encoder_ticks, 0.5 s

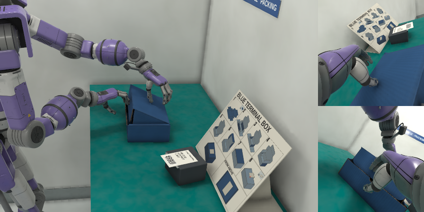R joints 15 10 -49 102 -49 -43 61, 442 54 917, 61 14 -78, 76 17 62, 52, tips 15 13 125, 21 80 125, 4 80 125, -12 81 122. L joints 64 15 -52 60 67 -49 -22, 598 -6 958, 6 -17 -98, -66 73 -17, 51, tips 14 -14 124, 21 -80 125, 4 -81 125, -12 -81 121. Torso joints 529. Base. Camera 97 -1344 1646, 32 84 -45, 94 -33 6
2214,2162,1493,3211,1493,1560,2747,52,15,13,125,21,80,125,4,80,125,-12,81,122,2775,2216,1457,2730,2806,1488,1799,51,14,-14,124,21,-80,125,4,-81,125,-12,-81,121,529,0,0,2048

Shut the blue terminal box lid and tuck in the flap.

2205,2167,1482,3200,1469,1564,2779,52,15,13,125,21,80,125,4,80,126,-13,86,122,2761,2220,1457,2735,2805,1497,1796,53,16,-12,124,21,-79,126,4,-81,124,-12,-81,121,530,0,0,2048
